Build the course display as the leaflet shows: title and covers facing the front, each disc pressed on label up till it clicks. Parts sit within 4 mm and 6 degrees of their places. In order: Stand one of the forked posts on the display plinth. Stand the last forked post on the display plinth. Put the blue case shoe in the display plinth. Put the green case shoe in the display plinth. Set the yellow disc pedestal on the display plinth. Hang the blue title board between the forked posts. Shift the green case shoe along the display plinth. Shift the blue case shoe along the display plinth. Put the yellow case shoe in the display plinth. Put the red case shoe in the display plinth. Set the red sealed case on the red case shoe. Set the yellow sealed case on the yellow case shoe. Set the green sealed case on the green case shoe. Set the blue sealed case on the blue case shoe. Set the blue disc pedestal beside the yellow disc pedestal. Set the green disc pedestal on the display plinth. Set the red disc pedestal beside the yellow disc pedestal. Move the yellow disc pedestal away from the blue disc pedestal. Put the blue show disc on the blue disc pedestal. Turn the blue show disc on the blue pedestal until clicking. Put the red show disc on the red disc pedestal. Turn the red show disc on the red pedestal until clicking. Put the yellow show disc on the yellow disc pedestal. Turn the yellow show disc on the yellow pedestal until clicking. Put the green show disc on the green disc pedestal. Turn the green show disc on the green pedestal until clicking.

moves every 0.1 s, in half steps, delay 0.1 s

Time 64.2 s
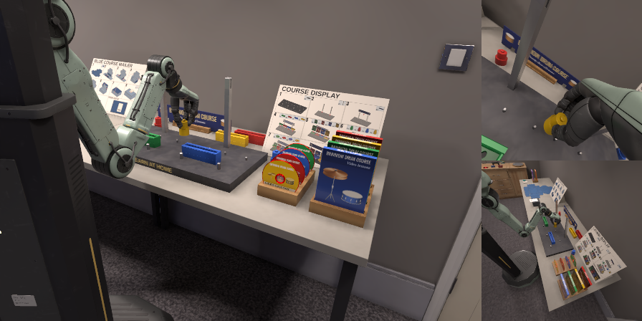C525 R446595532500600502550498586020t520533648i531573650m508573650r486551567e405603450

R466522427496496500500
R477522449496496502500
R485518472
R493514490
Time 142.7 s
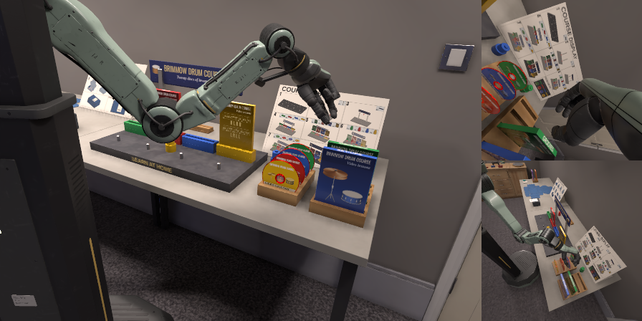C525 R570560452554579471548500588030t519532649i531580650m508581650r486548579e456559433

R563520440495498489500
R544520458497500493500
R529518471497500495500
R514516487
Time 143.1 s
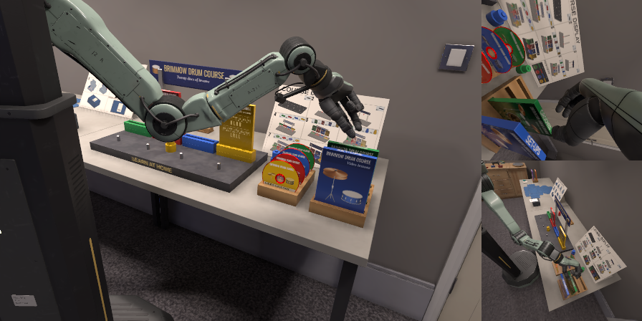C525 R581565441558575469547500588030t519532649i531580650m508581650r486548579e460557429

R504514498
hold
hold
R500500500
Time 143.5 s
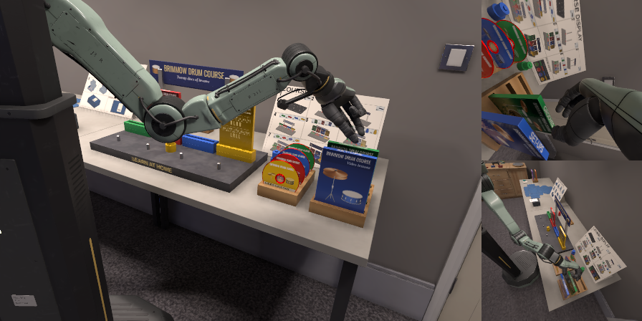C525 R581566441559574469547500588030t519532649i531580650m508581650r486548579e459557429

hold
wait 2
R500516500t500504500i500497501m500496500
R500532500498500501500t500506500i500496501m500494500
R500540500i499495500
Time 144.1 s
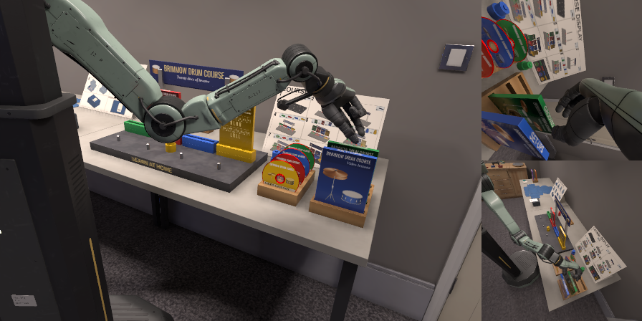C525 R582569441559575469547500588027t519533649i531579650m508579650r486548579e458558429

R500538500t500505500i499493500m500494500
R498536501t500505500i500493500m500494500
R497528499t500505500i500494500m500494500
R497514499t500505500i500493500m500494500
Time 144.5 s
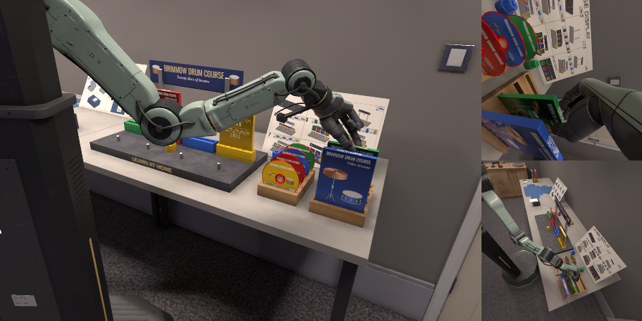C525 R582577441559575468547501588013t519540649i531572651m508571650r486548579e456560429

R500504500t501503499i500497499m500498499
Rt502510497i499494498m499496498r500500498
Rt502518494i498493497m499494496r500500496
Rt502520493i498491496m499492496
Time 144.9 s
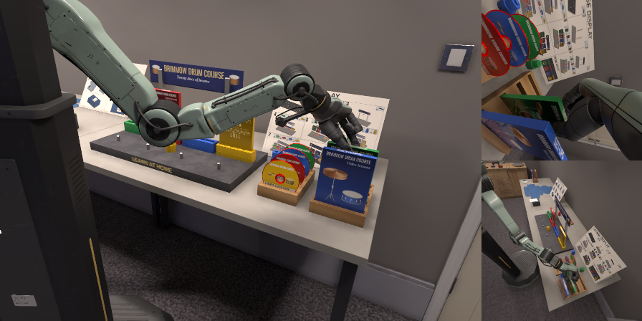C525 R581578441559574468547501588010t519540649i531569650m508569650r486548578e456560429

Ri498490496m500491496r500500496
R500498500t503519494r500500497
R500484500r500500497
R500466500r500501497
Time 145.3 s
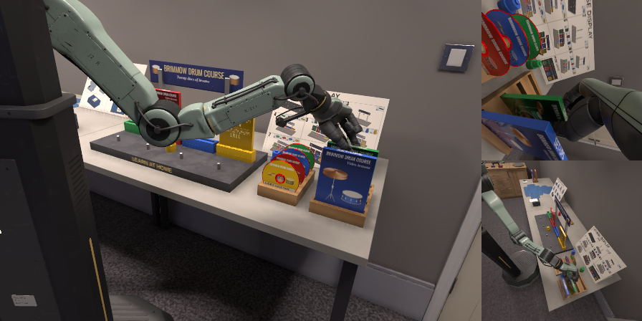C525 R581578441559575468547501588009t519542649i531569650m509569650r486548574e456560429

R500450500
R496440500r500501497
R485426505499500498500
R471414513497500495500r500501497
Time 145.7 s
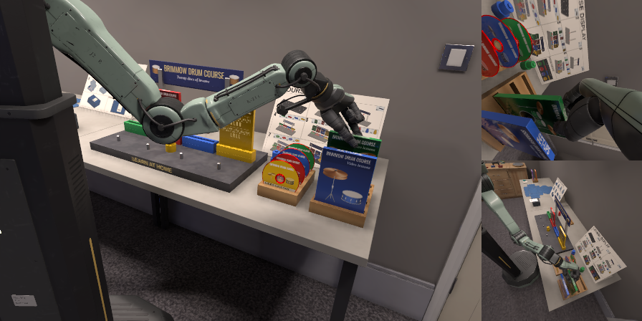C525 R581566441559574468547500588009t519542649i531569650m509569650r486550570e459557429

R449418523494502492500
R428426531492506488500
R410440539491506484500r500502499
R397456545490506483500
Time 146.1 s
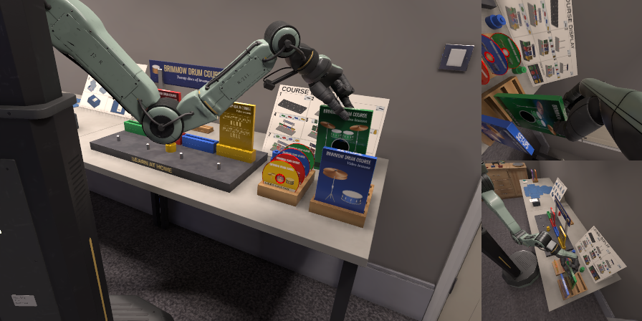C525 R569549446564568464549500587009t519542649i531569650m509569650r486550568e452562434

R390470548490506483500
R387478550489508481500
R385488551489508481500
R383494552489508481500
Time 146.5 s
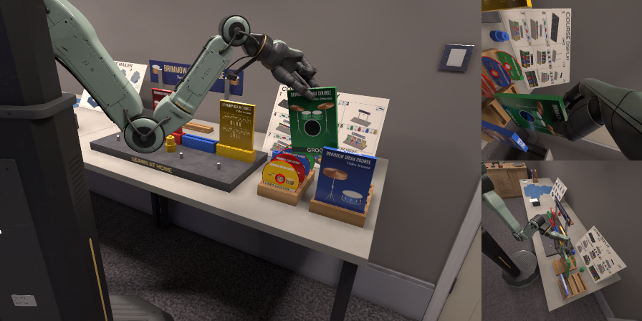C525 R545542457571555456553499585009t519542649i531569650m509569650r486552567e434573440

R386498548489508481500
R389502547489506481500
R397506545490506483500
R403508543491506484500
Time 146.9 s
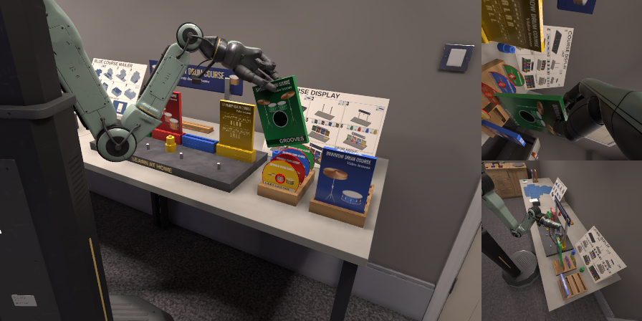C525 R521541467576541449556498583009t519542649i531569650m509569650r486552567e412580441

R406508539491504484500
R409506537490502487500
R413506536490502487500
R414508538491502489500
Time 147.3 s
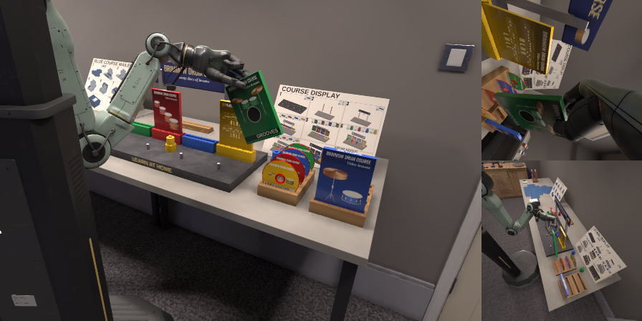C525 R501542475578529445558497581009t519542649i531569650m509569650r486552567e398582435

R414510538491500489500
R413508536491500489500
R412508534491500491500
R410510535490498493500
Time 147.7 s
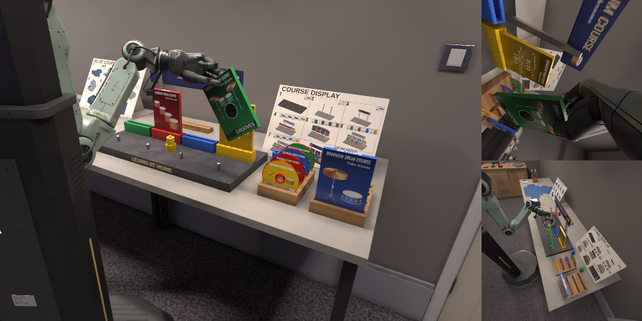C525 R482543483580518444558497582009t519542649i531569650m509569650r486552567e392582428

R410512535490496493500
R408512536490494493500
R406512535489494494500
R404512535488492497500
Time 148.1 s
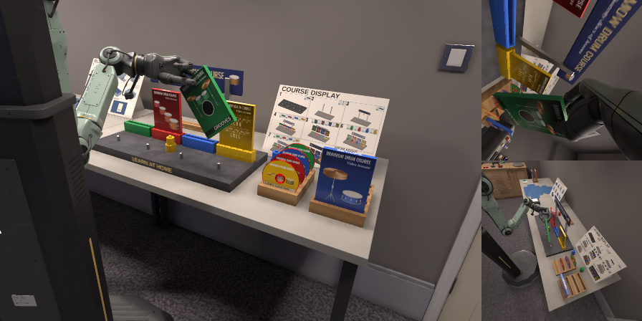C525 R462545491584510446554500584009t519542649i531569650m509569650r486552567e392582426

R400512537489490501500
R396516537488488503500
R391518535485484505500
R386518535484480508500
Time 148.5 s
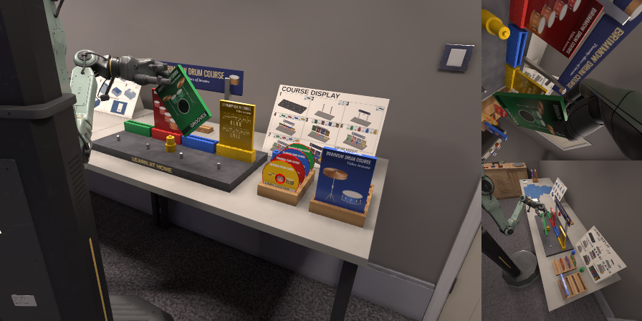C525 R440548500588507454546508589009t519542649i531569650m509569650r486552567e391582429

R384520536484476514500
R384520540484474518500
R388520547488476521500
R395518559493482523500
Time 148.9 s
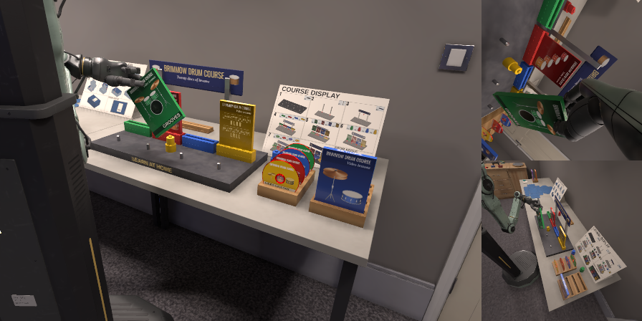C525 R415552509595512470527521594009t519542649i531569650m509569650r486552567e386582437

R406516572499488527500
R421512587505496531500
R444506598515508533500
R469502609525518535500
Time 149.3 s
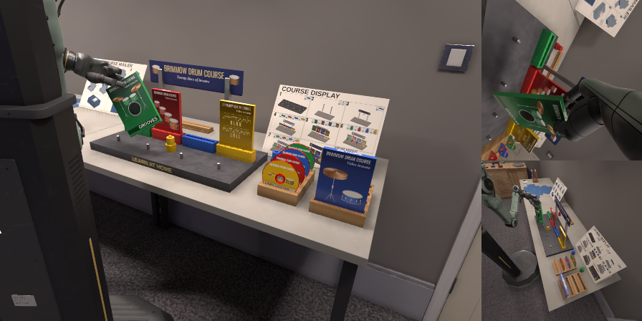C525 R396556526592531477516524596009t519542649i531569650m509569650r486552567e375577455

R494498620533528538500
R510494621535534539500
R515494610534534535500
R513498591531530530500
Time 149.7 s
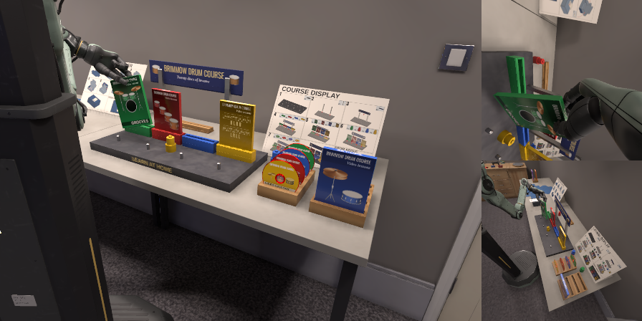C525 R394557550573560468534508594009t519542649i531569650m509569650r486552567e371566479

R509502566523520522500
R506506541515512513500
R504510518
R501510506503500503500
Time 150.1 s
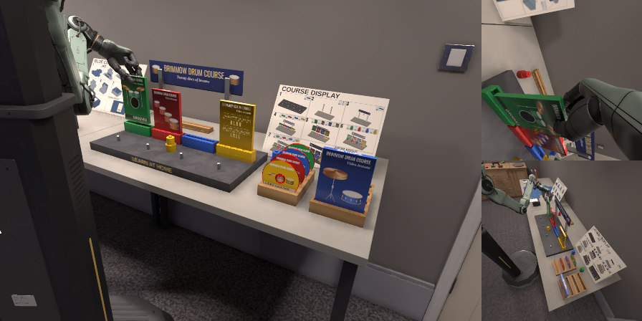C525 R395558563559573467547501588009t519542649i531569650m509569650r486552567e372562486

hold
hold
hold
hold
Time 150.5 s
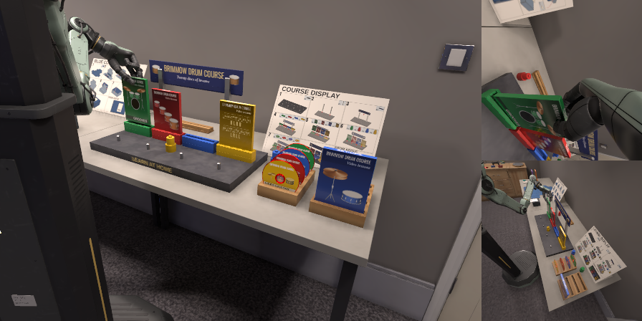C525 R395559563559574468547500588009t519542649i531569650m509569650r486552567e372562486

hold
R496500502498500496500i499491497m499490495
R494502505497498493500
R493502508496498491500
R492504506496498491500
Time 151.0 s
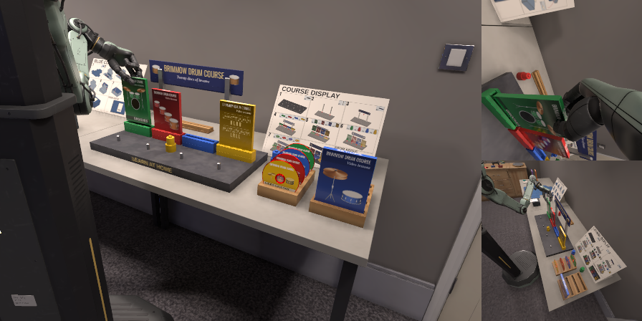C525 R395560564562572468546500589009t519542649i531569650m509569650r486552567e371561486

R495508503497498495500
R498514501
R497512503
R495506504501500502500
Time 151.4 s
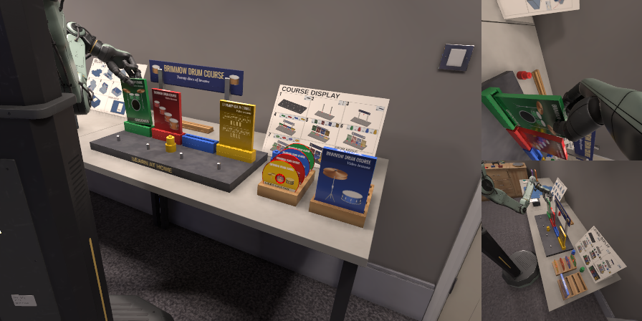C525 R394562565564569467546500589009t519542649i531569650m509569650r486552567e371562485

R502506499503500507500
R512510492504500509500
R514514491503500507500
R511518495503500505500
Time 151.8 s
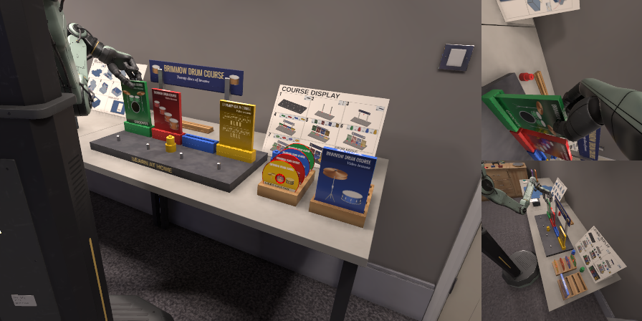C525 R395564564561572468546500589009t519542649i531569650m509569650r486552567e373563484

R505518497
R502516499
R500510500
hold
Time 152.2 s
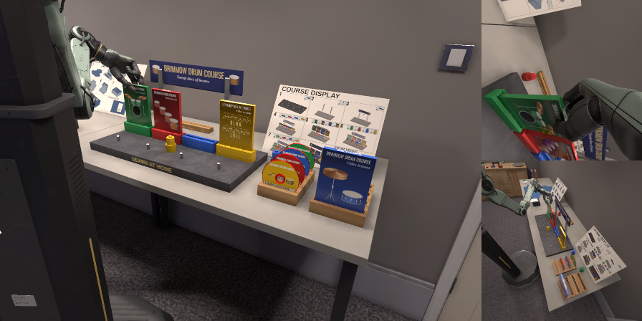C525 R396568564560574469546501589009t519542649i531569650m509569650r486552567e374565482

hold
R502502499t501509497i499495499m499495498
R502500499t500499500i500499500m500499500
Ri500501500m500501500
R502498499
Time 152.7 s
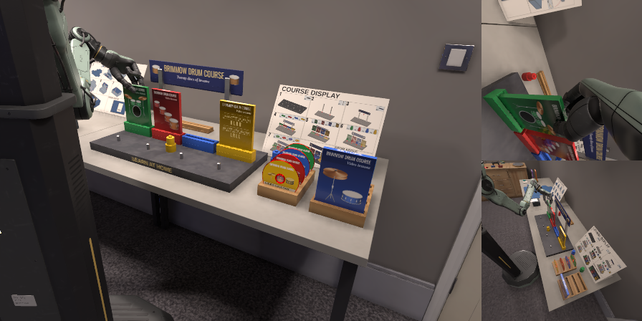C525 R396568564560574469546501589011t519540649i531570651m509569650r486552567e374565482

Rt500501500i500502500m500501500
R500496500t500499500m500501500
R500488500t500496500i500505500m500505500r500500501
R500480500t500491499i500508499m500510499r500498505
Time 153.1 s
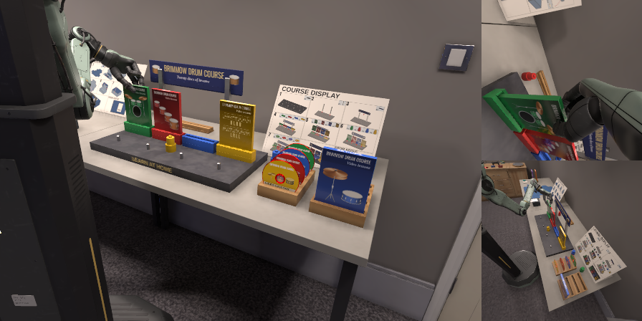C525 R396566564560574469546500589015t519538649i532572650m509572650r486552567e374564483

R500472500t500492500i499509500r500499506
R499466498t500496500i499506500r500499506
R506462493501500497500r500499506
R515464484r500498505
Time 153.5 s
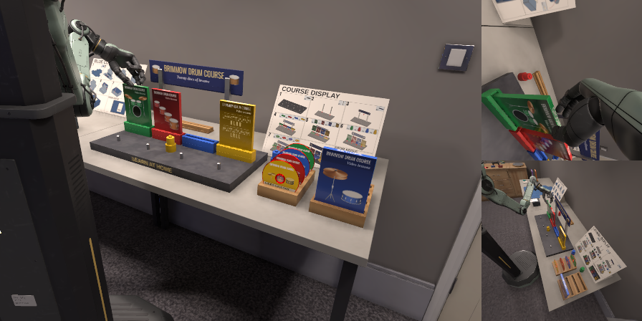C525 R396559563560574469545500589031t519531649i531581650m509581649r486550575e373563485

R531470466502502495500r500498505
R548478447504504494500
R563482431505504491500
R575482419506504489500
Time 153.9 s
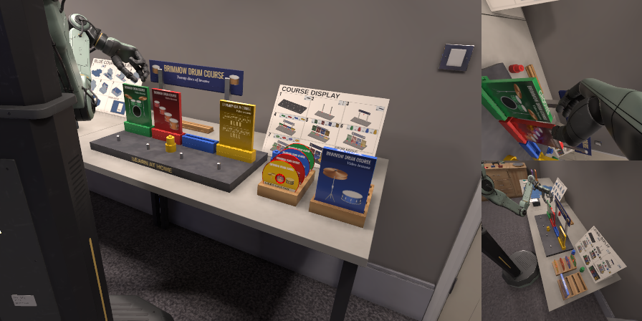C525 R406554553563572471547495588030t519532649i531581650m509581649r486548580e377567479

R581484412506504489500
R583486413504504489500
R589488415504504489500
R593490420505506491500
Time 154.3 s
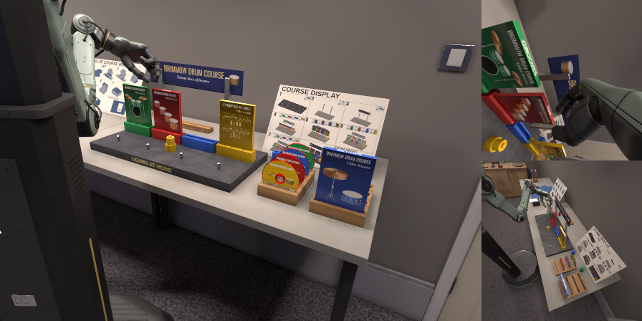C525 R424550534567569473548488587030t519532649i530581650m509581649r486548580e385575465

R597492424504506494500
R602496429503504497500
R602500435504504498500
R603500441
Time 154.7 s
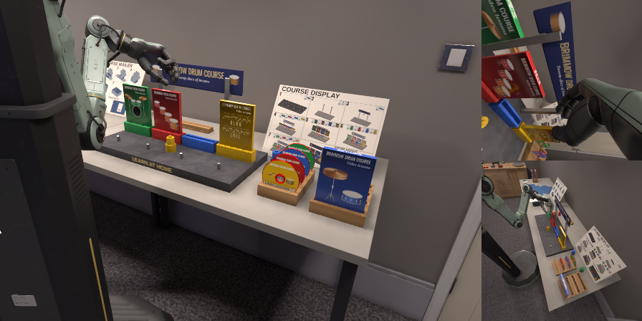C525 R446549518568568473551484585030t519532649i530581650m509581649r486548580e393579453

R600502449503504501500
R596504456503504503500
R593506459502502504500
R593508464502502504500
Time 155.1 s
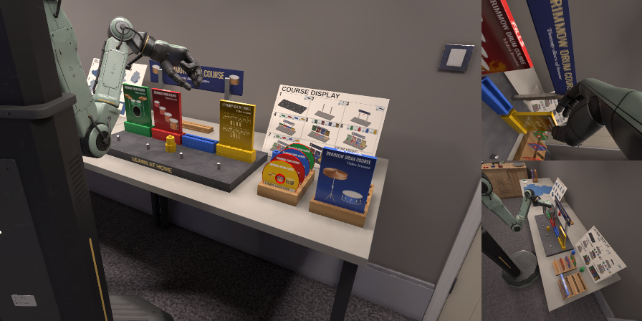C525 R467550507565571472553484583030t519532649i531581650m509581649r486548580e399580448

R594508465503502505500
R593508464501502506500
R592508462501502506500
R592510460503500507500
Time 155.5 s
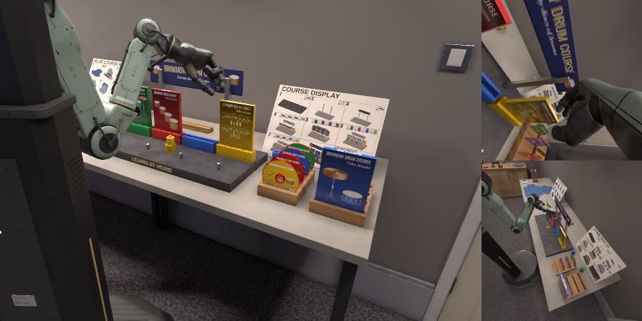C525 R488552499561574472555486582030t519532649i531581650m509581649r486548580e407579447

R594510455503500507500
R597510448501500506500
R599510443501498506500
R599512439502498508500
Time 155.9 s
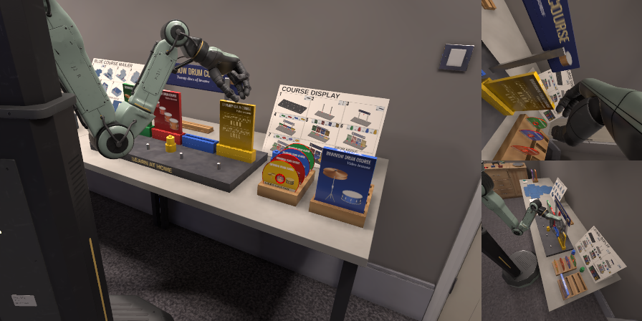C525 R508555488556578473555489582030t519532649i531581650m509581649r486548580e418577445

R601510433502498508500
R602510429502498508500
R599510423502496508500
R596512421499496507500
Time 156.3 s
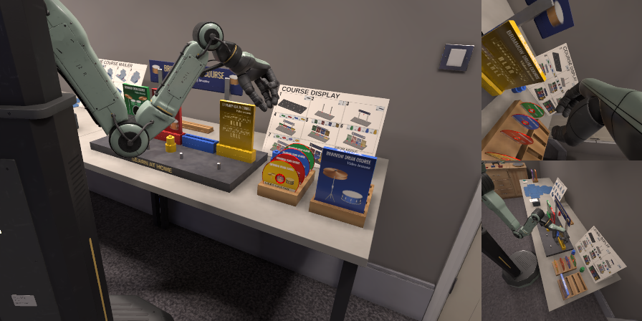C525 R530557472551582475554492584030t519532649i531581650m509581649r486548580e432573441

R593512420499496507500
R592510418499494507500
R590510414501494506500
R590512412501496506500
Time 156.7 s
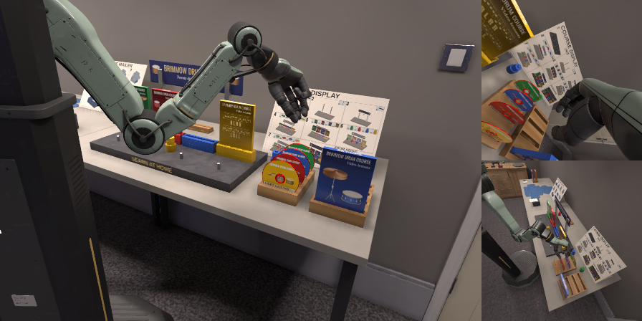C525 R550560454547585476551496586030t519532649i531581650m509581649r486548580e446567433

R589512415499496507500
R586512419499494507500
R577512427501494506500
R564510438500496504500
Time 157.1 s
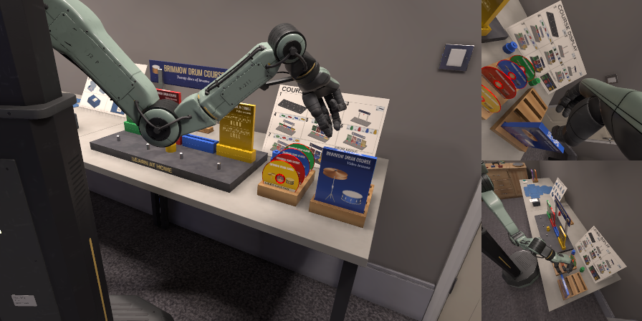C525 R568563436543588478548499588030t519532649i531581650m509581649r486548580e460556424

R547510454499498503500
R530510471501498502500
R514512487
R504512498
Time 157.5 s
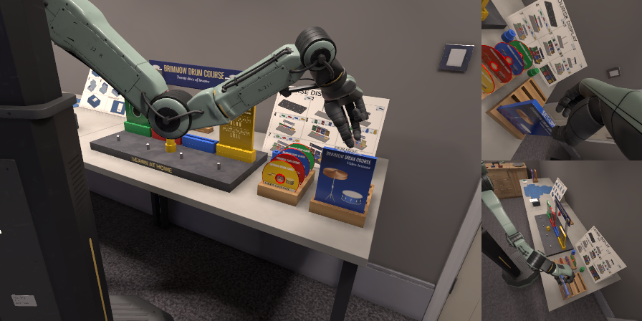C525 R575565428541589478547500588030t519532649i531581650m509581649r486548580e465551420

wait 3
R500500500
hold
hold
R500502500t500501500i500499500
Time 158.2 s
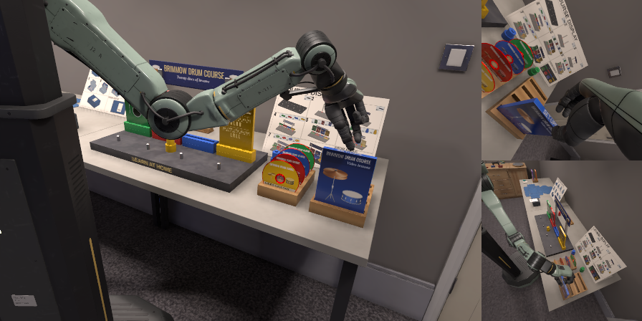C525 R575566428541588478547500588030t519532649i531581650m509581649r486548580e465552420

R500516500t500504500i500495500m499497501
R500530500498500501500t500505500i500494500m499496501
R500538500t500505500i500494500m500495500
R500538500t500505500i500494500m500494500
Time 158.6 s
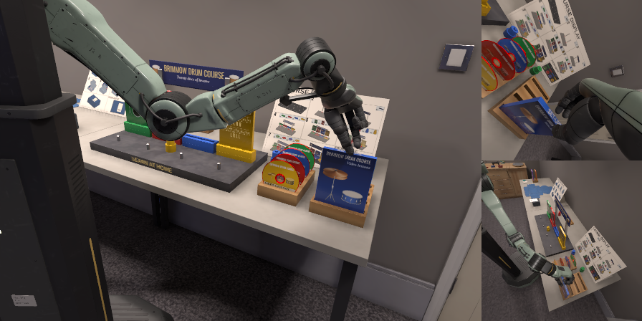C525 R575572428541588478547501588021t519536649i531575650m508577650r486548580e463553420

R498534501t500504500i500494500m500494500
R498526501t500504500i500494500m500495500
R498514501t500505500i500494500m500494500
Rt500500499i500499500m500494500
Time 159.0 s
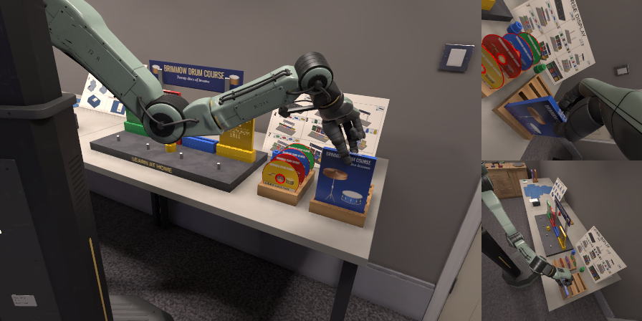C525 R575578429541588478547501588012t519540649i531570651m508571650r486548580e461555420

Ri500499499m500494500
R499502498t501507498i499495498m500498498
Rt502516496i499492497m500497497r500500497
Rt502522494i498490497m499495496r500500496
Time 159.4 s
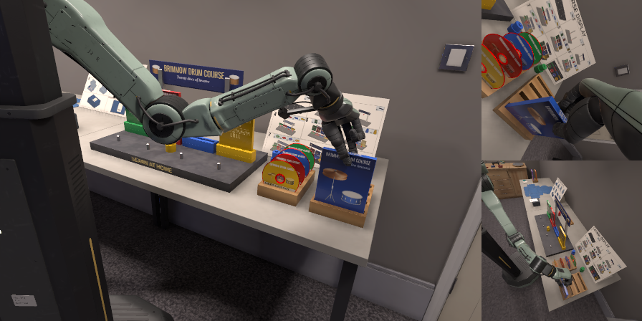C525 R575578428541588478547501588010t519540649i531568650m508569650r486548579e461555420

R500498500i498489497m499493497
R500484500m499492496r500500497
R500468500i498488496r500500497
R498456501499500498500r500500497
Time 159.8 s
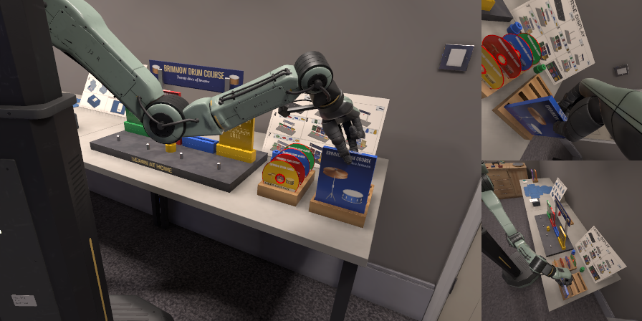C525 R575575428541588478547500588009t519541649i531569651m508569650r486549574e462554420

R491454504497502499500r500501497
R476454509494506496500r500501497
R457458516490510493500
R440456523485512491500t503519494r500501497
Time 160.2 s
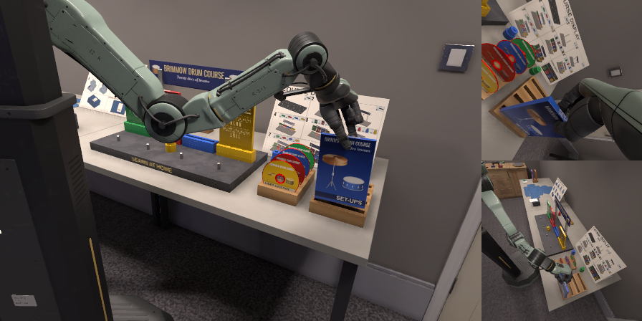C525 R570565430543586473551502586009t519541649i531568651m508569650r486550571e460556423

R429450528482514490500
R418446533482518489500
R409444537482520489500m500492497r500501498
R402450545482520489500
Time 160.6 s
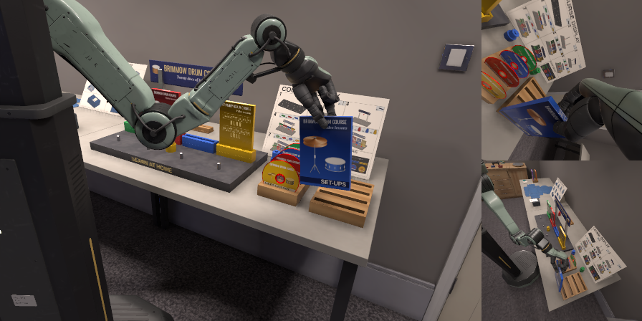C525 R553553436546577456561508579009t519541649i531568651m508569650r486551568e451564431

R397458550484518490500
R394470556490518492500
R393482558494516492500
R392492561497512493500
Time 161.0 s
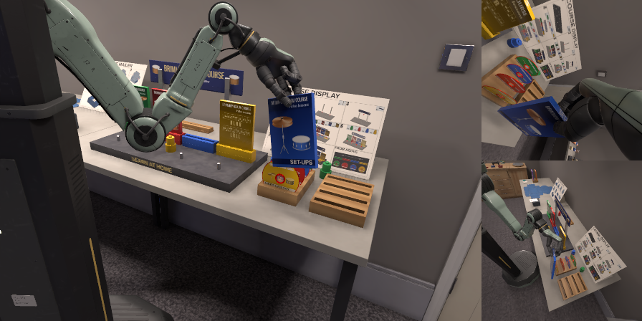C525 R530545448546570445571508570009t519541649i531568651m509569650r486551567e438570442

R392498563500512496500
R394504566503510497500
R396510566503508497500
R400514564505508496500
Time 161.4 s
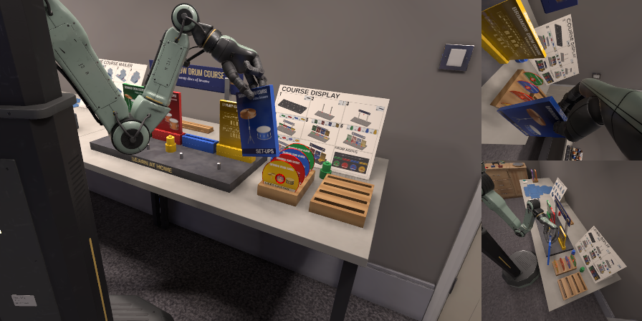C525 R507546462546568443576503565009t519541649i531568651m509569650r486551567e423575448

R404516564505506497500
R407516565506504499500
R408518569508504498500
R411518574509502500500
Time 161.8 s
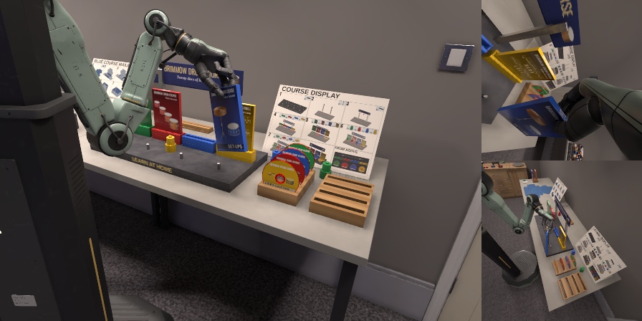C525 R487549476546570445578497562009t519541649i531568651m509569650r486551567e410578450

R412518580508496503500
R419518588510492507500
R429516594510486508500t504518495r500501500
R447514599510478513500
